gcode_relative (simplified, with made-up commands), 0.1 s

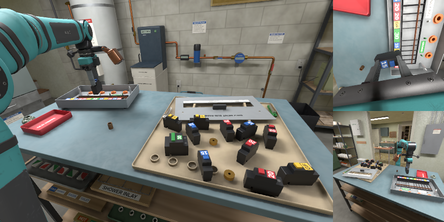R 529 477 1047, 0 -1 -100, 74 68 0, 44. Base. Camera 191 -280 1268, 66 57 -49, 63 -78 -6

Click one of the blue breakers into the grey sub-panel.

G91 G1 X-3.6 Y24.0 Z0.1 A0.0 B0.1 C-1.2 S33.9
